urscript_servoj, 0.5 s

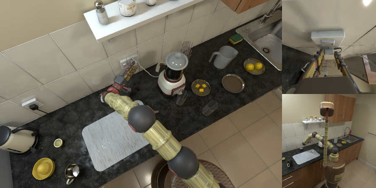R joints -32 63 -1 76 80 -81 -131, 852 189 191, 71 -71 0, 1 0 100, 38. Torso joints 287. Base. Camera 226 237 1062, 42 -5 -90, -23 -97 -5
servoj([-0.5527, 1.1024, -0.0168, 1.3181, 1.3978, -1.4138, -2.2948])
rq_move(181)
set_torso([0.287])
set_base([0.000, 0.000, 0.0000])

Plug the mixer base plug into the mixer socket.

servoj([-0.5546, 1.0848, -0.0173, 1.3334, 1.4166, -1.3920, -2.2993])
rq_move(255)
set_base([0.000, 0.000, -0.0001])
